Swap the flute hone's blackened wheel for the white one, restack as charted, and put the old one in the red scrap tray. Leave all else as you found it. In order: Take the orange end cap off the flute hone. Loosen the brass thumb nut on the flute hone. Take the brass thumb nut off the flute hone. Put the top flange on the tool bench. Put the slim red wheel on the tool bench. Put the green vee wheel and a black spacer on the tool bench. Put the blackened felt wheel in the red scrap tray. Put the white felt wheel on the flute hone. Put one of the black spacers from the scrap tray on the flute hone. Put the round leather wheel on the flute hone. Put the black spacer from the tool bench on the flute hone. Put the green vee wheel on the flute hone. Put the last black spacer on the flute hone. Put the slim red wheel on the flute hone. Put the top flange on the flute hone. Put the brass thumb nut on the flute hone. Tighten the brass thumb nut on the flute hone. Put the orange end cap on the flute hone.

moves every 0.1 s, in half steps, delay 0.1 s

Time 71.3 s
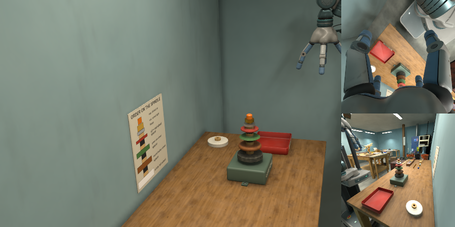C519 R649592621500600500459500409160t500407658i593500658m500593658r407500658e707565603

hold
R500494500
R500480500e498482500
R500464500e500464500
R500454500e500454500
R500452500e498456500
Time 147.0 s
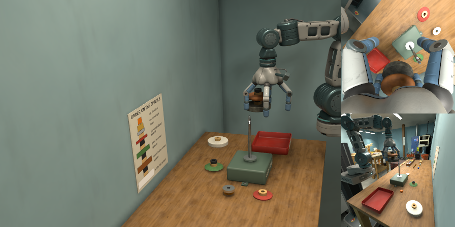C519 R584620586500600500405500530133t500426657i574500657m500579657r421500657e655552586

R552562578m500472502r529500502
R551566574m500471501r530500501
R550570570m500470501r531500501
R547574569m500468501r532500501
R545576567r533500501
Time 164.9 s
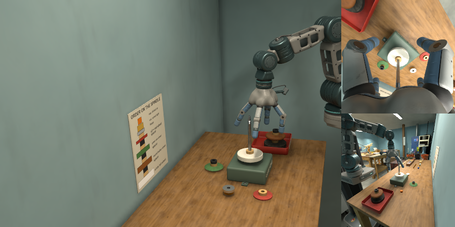C519 R578637585495600499453497412156t500426658i573500658m500602653r399500654e648553604

R500414502
R510438514500500500500
R521464534499500504500
R535490560498500509500
R546510580496500509500
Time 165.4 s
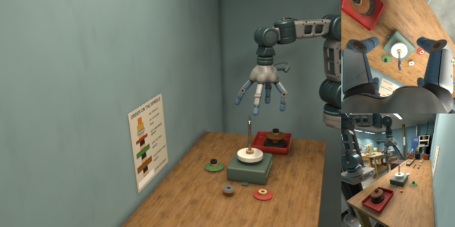C519 R580617588494600499453496412156t500426658i573500658m500602653r399500654e654552605

R550526587496500509500
R550540587496500511500
R550548581496500511500
R550552579496502511500
R546558580498502511500
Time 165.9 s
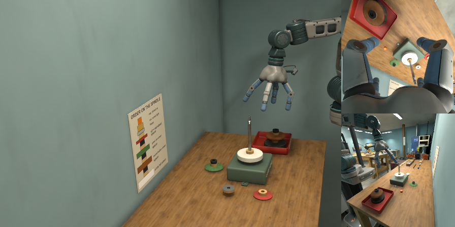C519 R592625610484599495454488412156t500426658i573500658m500602653r399500654e674551612

R545562578498500511500
R544564574496500511500
R544566572496500511500e522498515
R542568570498500511500
R541566566498502511500
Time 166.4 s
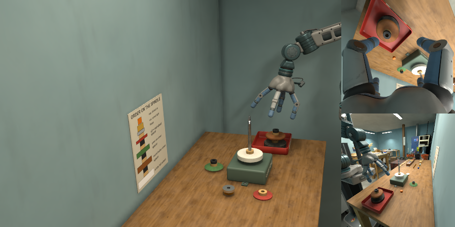C519 R604642630474596492456481412156t500426658i573500658m500602653r399500654e684551614

R531556552498502511500
R521542536
R512522518499500502500
R503506505
hold
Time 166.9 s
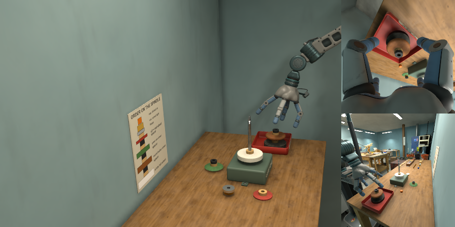C519 R611655642467594490457476413156t500426658i573500658m500602653r399500654e683552619

hold
hold
R500500500
Rt500520500i484500501m500496501r504500501
Rm500487505r513500505
Ri485500500m500482507r518500507
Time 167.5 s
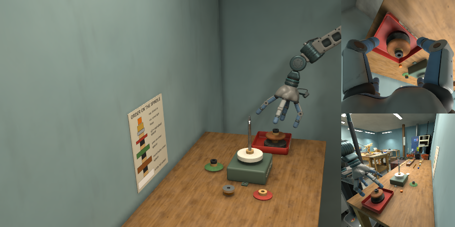C519 R611655642467594490457476413152t500430658i571500658m500601654r399500654e683552619

Ri490500499m500482507r518500507
Rm500482505r518500505
Rm500482504r518500504
Rm500483503r517500503
Rm500485502r514500502
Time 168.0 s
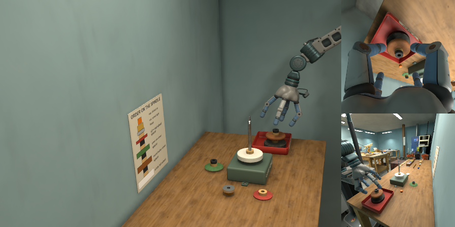C519 R611655642467594490457476413111t500446658i554500658m500576662r424500662e683552619

Rm500488501r511500501
Rm500491500r508500500
Rm500494499r506500499
Rm500495499r505500499
Rm500495499r505500499
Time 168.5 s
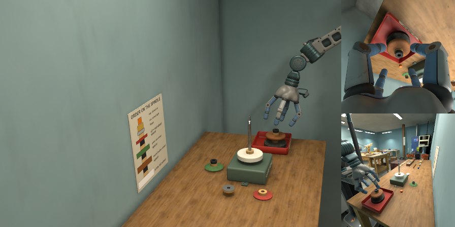C519 R611655642467594490457476413094t500446658i554500658m500559664r440500664e683552619

R500514498m500495499r505500499
R501536498m500495499r505500499
R503552497m500496499r505500499
R503556497m500496499r504500499
R501542498m500496499r504500499e482510519
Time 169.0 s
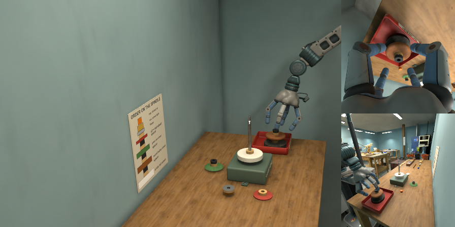C519 R612660641467594490457476413088t500446658i554500658m500553662r446500663e680552622

R501520498m500496499r504500499e496506509
Rm500496498r504500498
Rm500496498r504500498
Rm500496498r504500498
Rm500496498r504500498
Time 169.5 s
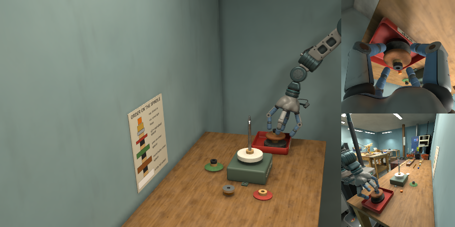C519 R612667641467594490457476413082t500446658i554500658m500547660r453500660e677554624

Rm500489498r511500498
Rm500494502r506500502
Rm500494502r506500502
Rm500494501r506500501
Rm500492500r508500500
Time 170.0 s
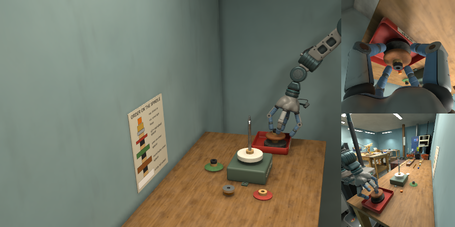C519 R612667641467594490457476413073t500446658i554500658m500538660r461500660e677554624

Rm500491499r509500499
Rm500491499r509500499
Rm500491499r509500499
Rm500491499r509500499
Rm500490498r510500498
hold
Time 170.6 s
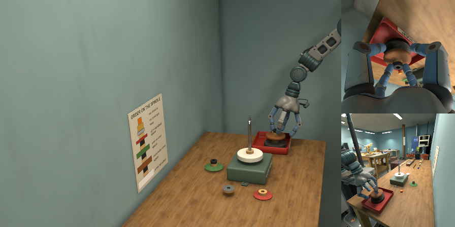C519 R612667641467594490457476413064t500446658i554500658m500530661r470500661e677554624

hold
R497488497
R494470491
R481452474
R466440455
R457432440
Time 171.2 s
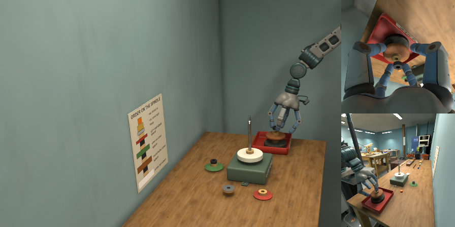C519 R610661638467594490457476413064t500446658i554500658m500529661r470500661e680552621

R454426435500500500500
R451426432
R450428430
R448430428
R447432426
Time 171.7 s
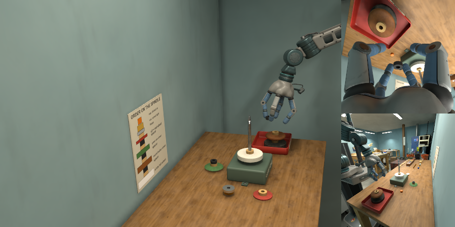C519 R598642621467594491456476413064t500446658i554500658m500529661r470500661e684551614

R447436424
R444440423
R444446421
R441452417
R439462416
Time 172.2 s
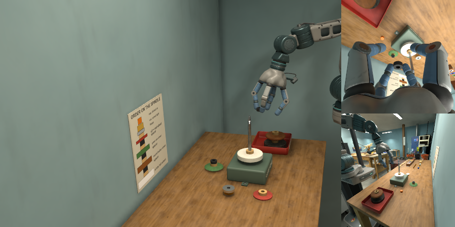C519 R583625601467594491457476413064t500446658i554500658m500529661r470500661e676552613

R441476417
R454498435
R471516458
R487516480
hold
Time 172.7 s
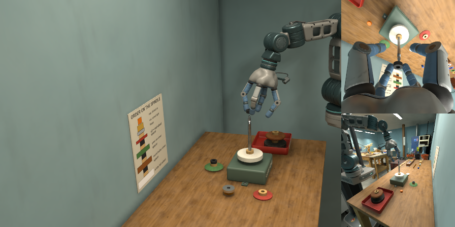C519 R570621583468594491457477413064t500446658i554500658m500529661r470500661e661551608

hold
hold
R500502502
R500506502
R503510503
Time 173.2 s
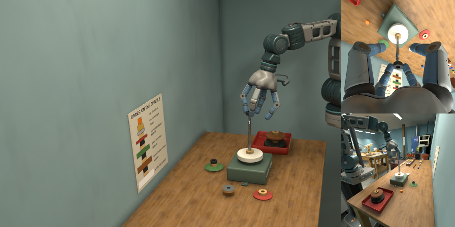C519 R570622582467594491457476413064t500446658i554500658m500529661r470500661e660551608

R502512501
R502510501
R500510500
R500510500
R500510500
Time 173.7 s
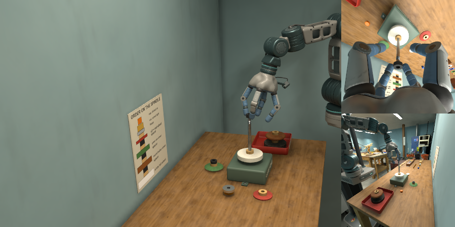C519 R570625582467594491457476413064t500446658i554500658m500529661r470500661e660551608

R498508500
R496504499
R493504498
R498504499
R502506501
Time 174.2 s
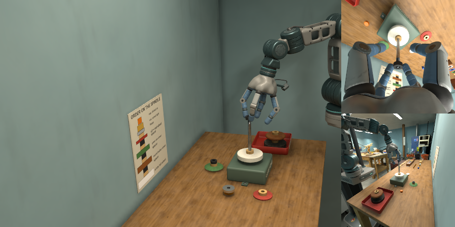C519 R569626582467594491457476413064t500446658i554500658m500529661r470500661e659552607

hold
hold
hold
R502508500
R502518500
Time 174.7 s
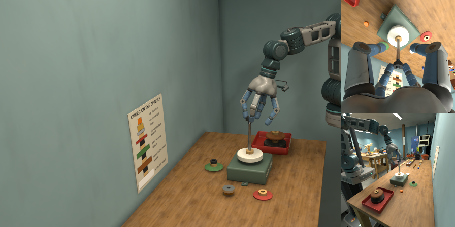C519 R570627582467594491457476413064t500446658i554500658m500529661r470500661e659552608

R500522500
R500520500
R500512500
hold
hold
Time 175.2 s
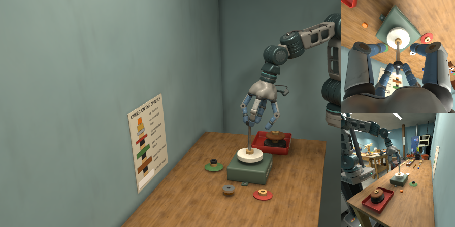C519 R570632582467594491457476413064t500446658i554500658m500529661r470500661e658552607

R500518502
R500540500
R500564500
R500580500
R500586500
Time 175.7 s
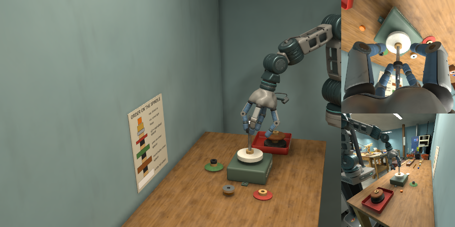C519 R570642582467594491457476413064t500446658i554500658m500529661r470500661e656552607

R500582500
R502562501
R502540501e484510500
R500518500
hold
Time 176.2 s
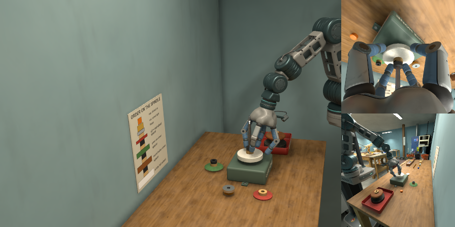C519 R570659582467594491457476413064t500446658i554500658m500529661r470500661e647554605

hold
hold
hold
Rm500508500r492500500
Rm500506499r494500499
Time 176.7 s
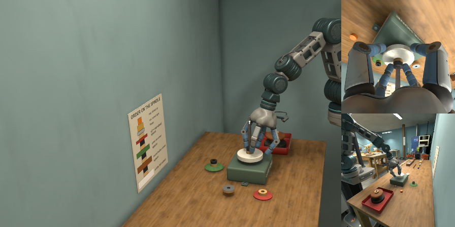C519 R570659582467594491457476413064t500446658i554500658m500529661r470500661e647555605

Rm500506499
Rm500507499r493500499
Rm500506499r494500499
Rm500505499r495500499
Rm500503498r497500498
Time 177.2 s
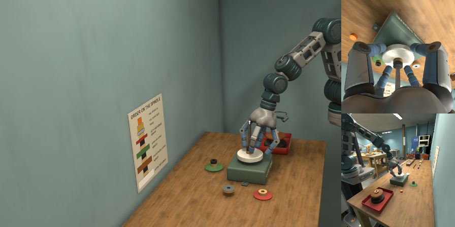C519 R570659582467594491457476413073t500446658i554500658m500538660r461500660e647555605

Rr499500498
hold
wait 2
R500486500t500512500i488500500m500494500r506500500
R500468500
R502440500t500512500i488500500m500494500r506500500
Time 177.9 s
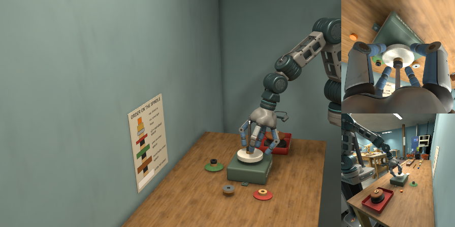C519 R570658582467594491457476413073t500448658i552500658m500540658r460500658e647554605

R500418500t500513500i487500500m500494500r506500500
R500402500t500503499i498500499m500497499r503500499
R500394500t500507498i489500497m500487496r513500496
R500390500t500505500i495500500m500499500r502500500
R500392500t500504500i496500500
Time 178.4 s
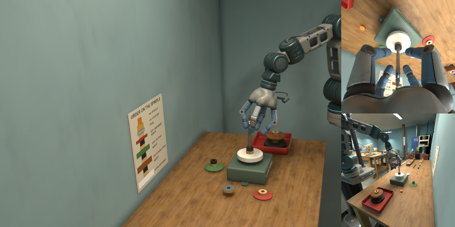C519 R570636582467594491457476413049t500463657i538500657m500531657r469500657e657552608

R500406500t500502501i498500501
R501426504t500505498i491500497m500492497r508500497
R511460520501504498500t500513495i480500492m500479491r520500491
R524494541502506493500t500500501i500500501m500501500r498500500
R538518565502510491500
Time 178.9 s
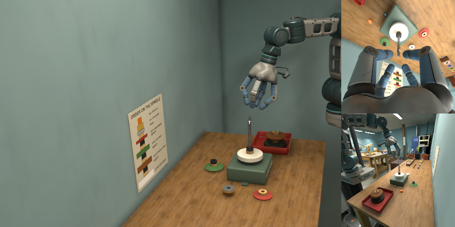C519 R571614584467594491456477413032t500473655i526500655m500524655r477500655e662551609

R548530581503512487500
R552536586503514487500t500497501m500507502
R552540586503514487500
R551544584503514487500
R551548582503514485500
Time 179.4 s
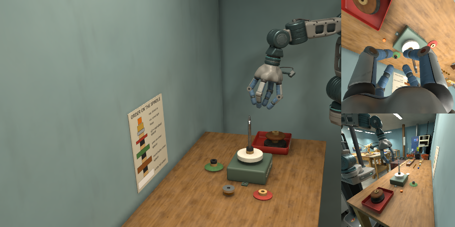C519 R584622605477597497445484418043t500469658i531500658m500531657r469500657e670551612

R548554581501512485500
R546558580501512485500
R545562578503514487500
R544566572503514487500
R541570566501514487500
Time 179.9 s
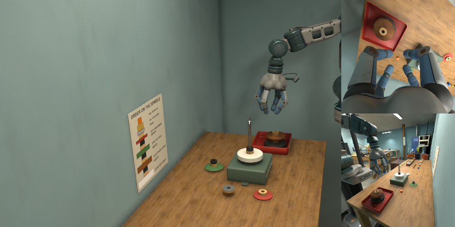C519 R597637626489599499433492426044t500469658i531500658m500531657r469500657e672551614

R535574561501514487500e471508525
R527566545502510489500
R517548527501508494500
R507526513501504496500
hold
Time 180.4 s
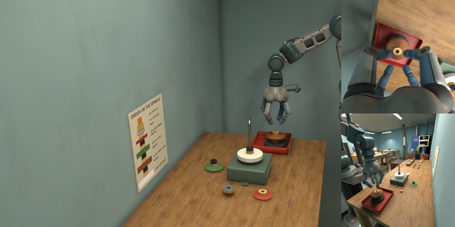C519 R605653639499600500426499433044t500469658i531500658m500531657r469500657e665553620

hold
hold
hold
hold
hold
R501524498
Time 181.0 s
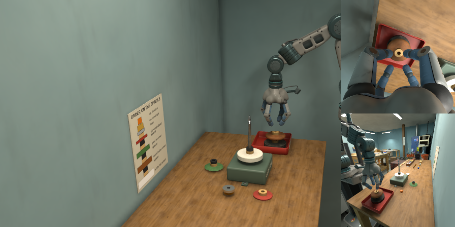C519 R606655640500600500425500433044t500469658i531500658m500531657r469500657e665553620

R501548498
R500556498
R501550498
R501530498
hold
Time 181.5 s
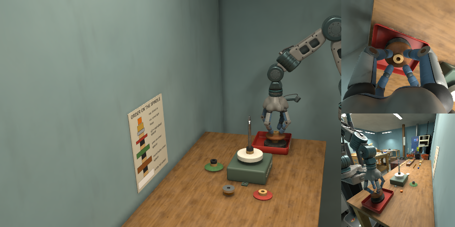C519 R606665640500600500425500433044t500469658i531500658m500531657r469500657e659555622

R500500500
hold
Rt500507500i493500500m500495501r505500501
Rt500513500i487500500m500489501r511500501
Rt500513500m500488500r512500500
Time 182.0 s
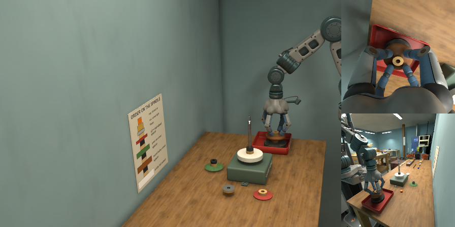C519 R606667640500600500425500433042t500470658i531500658m500531657r469500657e658555622

Rt500503499i496500499m500496499r504500499
Rt500505496i491500495m500491495r509500495
Rt500510493i485500491m500484491r515500491
Rt500512494i483500491m500482491r517500491
hold
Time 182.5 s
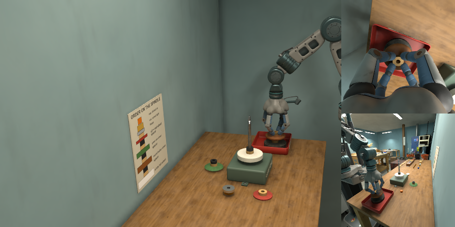C519 R606667640500600500425500433025t500479656i521500657m500523657r477500657e658555622

Rt500510496
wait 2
R498484499
R494466493
R487448480
R478434468
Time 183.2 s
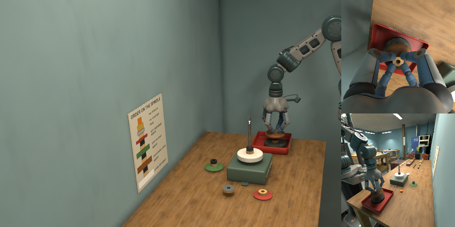C519 R606665640500600501425500433024t500479656i521500657m500522657r478500657e660554621

R471422458
R466418451
R462418445
R460420444
R459424442
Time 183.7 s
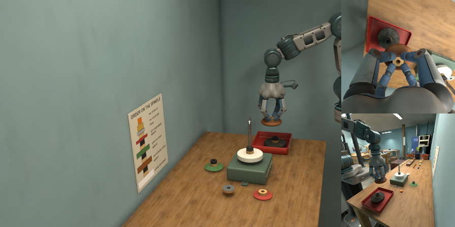C519 R598644628500600501425500433024t500479656i521500657m500522657r478500657e664552615

R458428438
R454432435
R453436433
R450442430
R449448426
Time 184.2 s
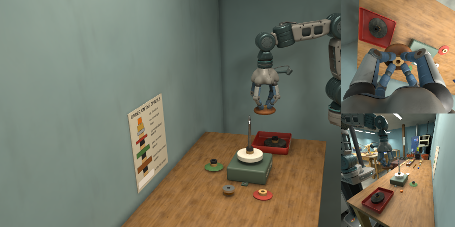C519 R586624611500600501425501433024t500479656i521500657m500522657r478500657e658552610

R446456422
R444466421
R442480419
R444494421
R458508438
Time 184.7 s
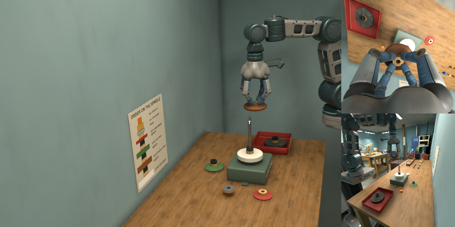C519 R573614593500600501425501433024t500479656i521500657m500522657r478500657e642553602

R472514459e471514489
R488510482e486510501
R497504497e497504503
Re503500503
hold
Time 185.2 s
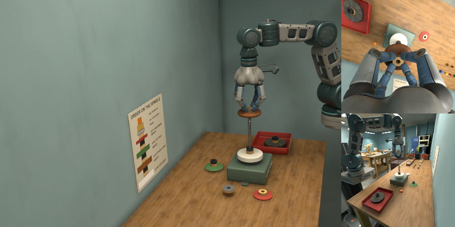C519 R565616581500600501425501434024t500479656i521500657m500522657r478500657e634555598

hold
R502508500
R502516500
R502516501
R502514501
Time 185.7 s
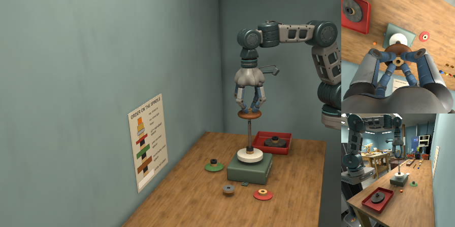C519 R565618581500600501425501433024t500479656i521500657m500522657r478500657e635556598

R500512500
R500510500
R500506500i484499492r515499493
hold
hold
